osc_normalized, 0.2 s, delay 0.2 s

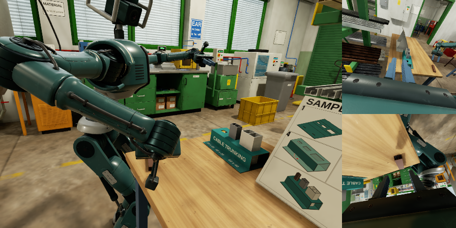R 247 -390 75, -16 76 -63, -98 -21 0, 53. L 488 211 317, 42 -88 -23, -90 -43 1, 16. Base. Camera 307 -878 371, -3 95 -32, 100 5 4

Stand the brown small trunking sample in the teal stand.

[-0.024, 0.080, -0.119, 0.000, -0.010, 0.001, 0.03, 0.000, 0.000, 0.000, 0.000, 0.000, 0.000, 0.71, 0.000, 0.000, 0.000]
